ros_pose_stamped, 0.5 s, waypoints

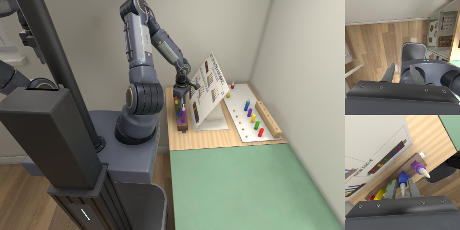R 366 -318 116, 0 0 -100, -89 45 0, 31. L 236 236 422, 0 0 -100, 0 -100 0, 40. Base. Camera -495 -352 806, 74 8 -67, 9 -100 -2
right_pose: {position: {x: 0.3655, y: -0.3180, z: 0.1157}, orientation: {x: 0.523, y: -0.852, z: 0.001, w: 0.003}}
right_gripper: {position: 0.0310}
left_pose: {position: {x: 0.2360, y: 0.2357, z: 0.4223}, orientation: {x: 1.000, y: 0.000, z: -0.002, w: 0.002}}
left_gripper: {position: 0.0405}
base: {forward: 0.0000, left: 0.0000, turn_left: 0.000}

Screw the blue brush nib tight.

right_pose: {position: {x: 0.3642, y: -0.3182, z: 0.1161}, orientation: {x: 0.754, y: -0.657, z: -0.003, w: 0.002}}
right_gripper: {position: 0.0150}
left_pose: {position: {x: 0.2359, y: 0.2357, z: 0.4222}, orientation: {x: 1.000, y: 0.000, z: -0.002, w: 0.002}}
base: {forward: 0.0001, left: 0.0000, turn_left: 0.000}
